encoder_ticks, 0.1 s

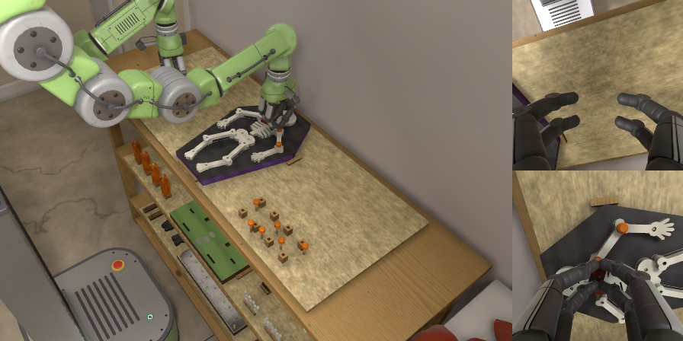R joints -3 29 22 49 137 123 -35, 625 -166 69, 1 0 -100, -100 8 -1, 0, tips 18 -5 145, 18 9 147, -18 7 146, -18 -5 147. L joints -9 -8 46 78 113 156 15, 477 139 103, 1 0 -100, 29 96 0, 50, tips 19 33 132, 18 -33 132, -18 -33 132, -18 33 132. Torso joints 792. Base. Camera -20 -911 893, 42 55 -72, 80 -60 2
2010,2381,2295,2605,3608,3448,1653,0,18,-5,145,18,9,147,-18,7,146,-18,-5,147,1950,1959,2574,2932,3332,3821,2219,50,19,33,132,18,-33,132,-18,-33,132,-18,33,132,792,0,0,2048

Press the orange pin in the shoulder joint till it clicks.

2012,2382,2293,2601,3611,3450,1651,0,18,-1,145,18,1,143,-18,-2,142,-18,5,143,1950,1961,2575,2929,3331,3822,2218,50,19,33,133,18,-33,132,-18,-33,132,-18,33,132,792,0,0,2048
